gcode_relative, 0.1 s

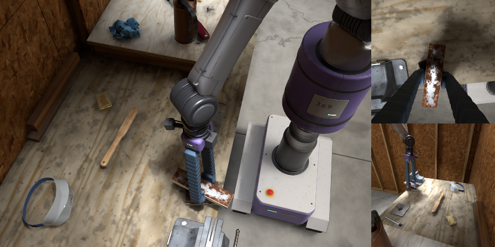R 572 -372 84, 3 10 -100, -97 23 0, 49. Camera 1052 -299 1139, -55 -15 -83, -25 97 0

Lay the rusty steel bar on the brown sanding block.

G91 G1 X0.0 Y0.7 Z-2.3 A0.0 B0.0 C0.0 S35.0
